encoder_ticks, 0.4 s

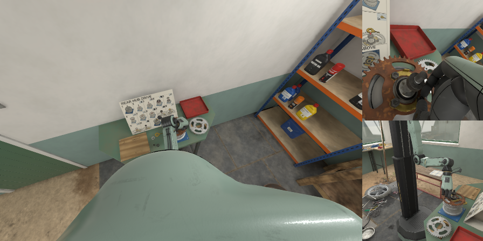R joints 5 3 101 -25 -84 51, 547 -114 142, -5 7 -100, 53 -85 -9, 1, tips 23 41 129, 25 68 131, 8 53 82, -13 49 73. Torso joints 826. Base. Head -14 58. Camera 97 -16 993, 52 -13 -84, -24 -97 0
2109,2083,3195,1763,1092,2626,1,23,41,129,25,68,131,8,53,82,-13,49,73,826,0,0,2048,1890,2704

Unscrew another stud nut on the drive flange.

2151,2059,3222,1854,1171,2414,0,23,50,125,26,59,126,8,53,77,-13,51,68,826,0,0,2048,1890,2704
